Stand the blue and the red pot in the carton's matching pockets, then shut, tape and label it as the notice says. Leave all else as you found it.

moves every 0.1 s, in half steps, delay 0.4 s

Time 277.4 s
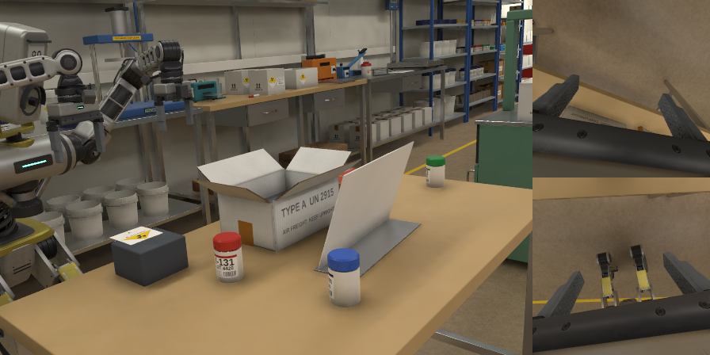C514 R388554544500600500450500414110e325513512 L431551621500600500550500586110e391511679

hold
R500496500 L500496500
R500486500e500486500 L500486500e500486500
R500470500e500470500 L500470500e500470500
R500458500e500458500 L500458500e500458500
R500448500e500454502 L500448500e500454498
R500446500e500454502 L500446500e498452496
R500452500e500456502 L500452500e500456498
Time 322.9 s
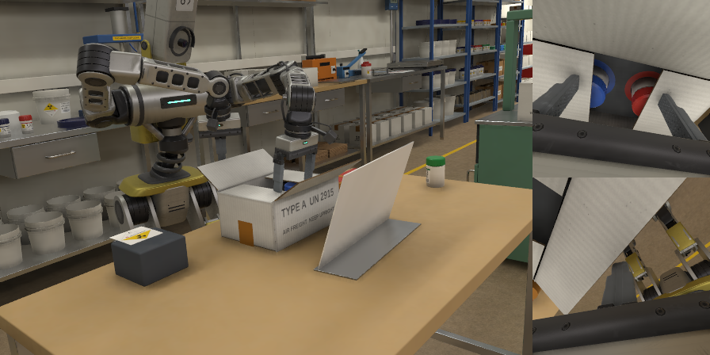C514 R467573589497596526401500489000e402502551 L513583556487598511434500425110e515520621

R528484446508528497500
R528490446508528497500
R531494450510528497500
R529498452510530497500
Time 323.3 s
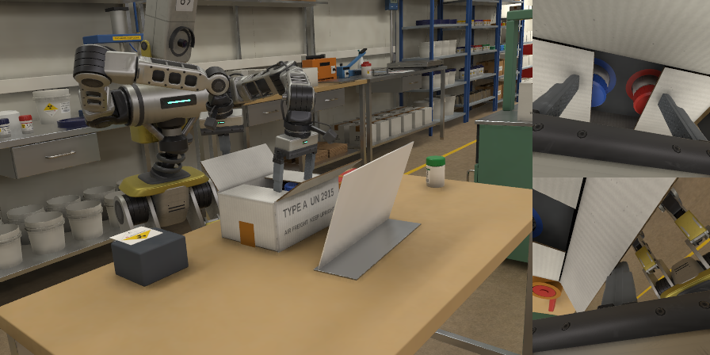C514 R471567583503595532400502503000e400503550 L513583556487599511434500425110e515520621

R529502450510530497500
R527508452510532497500e498512494
R525514454510532497500e498514494
R521522454510532495500e495520490
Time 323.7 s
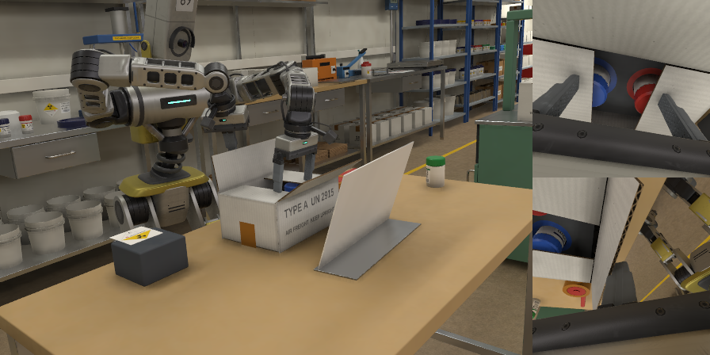C514 R477565573512592536403503523000e399506548 L513583556487598511434500425110e515521621

R519530457510532495500e493526488
R515534461510530497500e493524490
R514538465510528497500
R510540469506522498500
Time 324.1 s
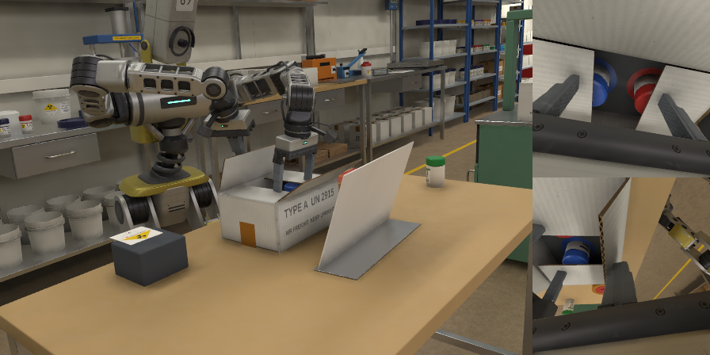C514 R483567564522589539410502544000e399509547 L513583556487598511434500425110e515520621

R506540476504516500500
R503536484
R501532488500504502500
R499526492
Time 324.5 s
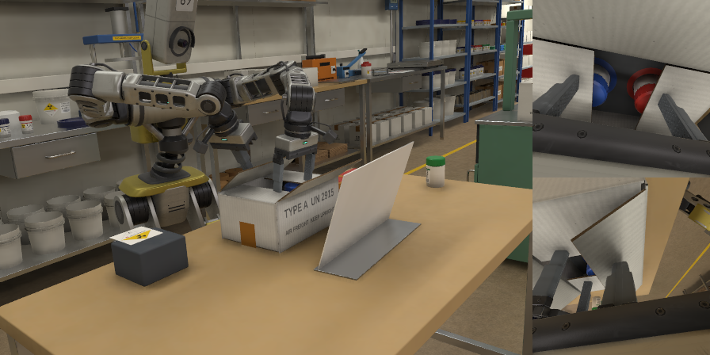C514 R487574557533585541422501562000e398515545 L513583556487598511434500425110e515520621

R500518494
R500512494
hold
hold
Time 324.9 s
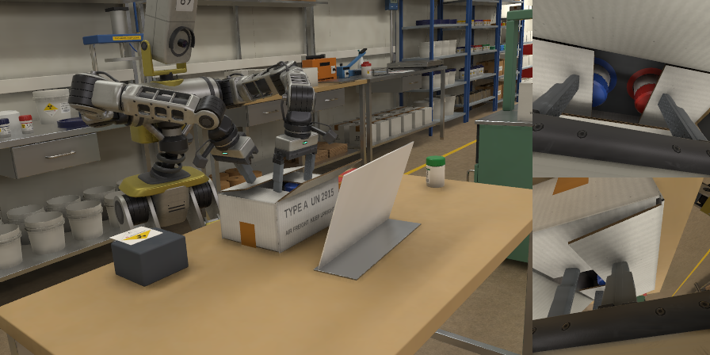C514 R487580555535584541424500565000e399518544 L513583556487598511434500425110e515520621

hold
L506492500
L512476499500498500500
L524454496498496496500
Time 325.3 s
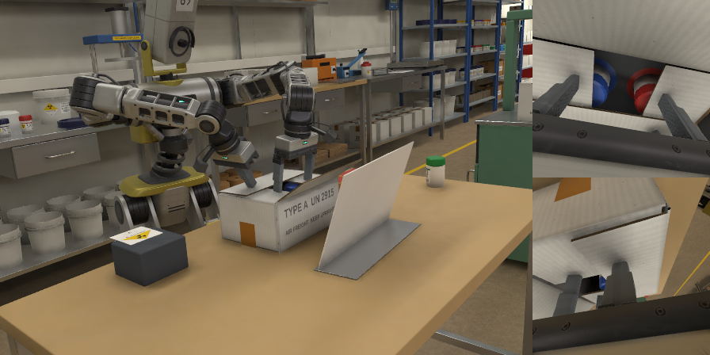C514 R487580554535585540425500566000e399519544 L513583556487598511434500425110e515520621

L536440492493496490460
L553440488483496479460
L569448485474498470460e523446539
L581454484467498460460
L585462480467500458460
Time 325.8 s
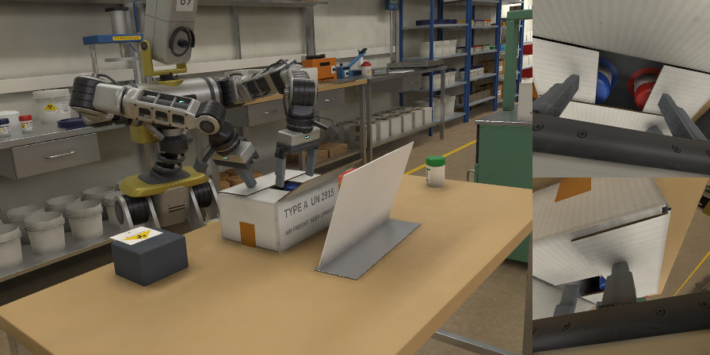C514 R487581554535585540425499566000e399519544 L516576555488599510436500423110e514517622

L589474476472500466464
R500504500500500500500 L590488472480500477500
L582510472489500489500
L566530475
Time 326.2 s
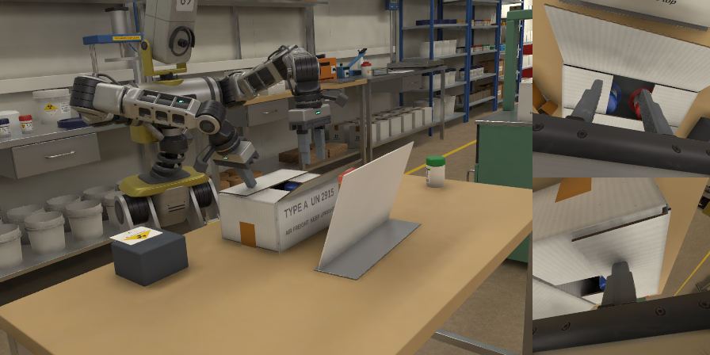C514 R487581554535585540425500566000e399518544 L533564552516598487437500423025e520506630

L541546485500500498500
L516552495
L496538504
L483518513502500502500
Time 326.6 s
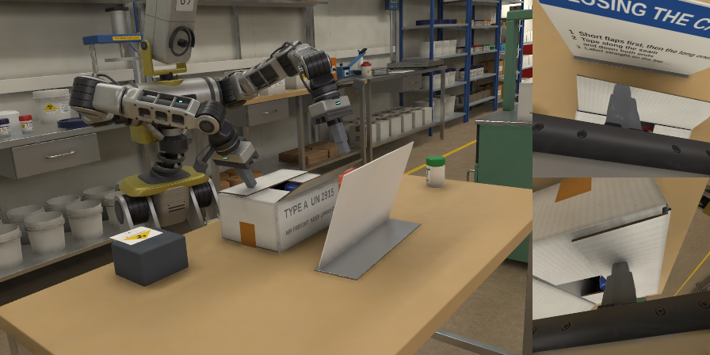C514 R487581554535585540425500566000e399518544 L550565546526594478437499423000e520511628

L473492522
L466478528504500504500
L458478533506500506500
R500502500 L456484535507500508500
